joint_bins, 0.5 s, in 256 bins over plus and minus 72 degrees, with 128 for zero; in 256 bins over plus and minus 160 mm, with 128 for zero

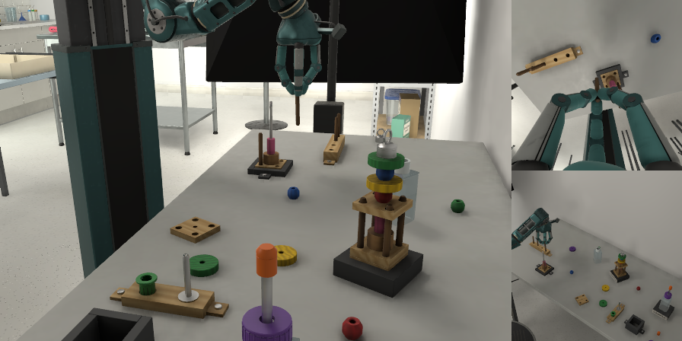R joints -20 10 108 32 -92 133, 417 187 178, 0 1 -100, -25 -97 0, 4, tips 0 -9 152, 9 5 152, -10 6 152. Torso joints 811. Base. Camera 1193 -589 372, -72 61 -33, 65 76 -1

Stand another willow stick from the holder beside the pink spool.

144 122 118 135 131 103 0 128 128 128 128 128 128 128 128 128 128 128 128 128
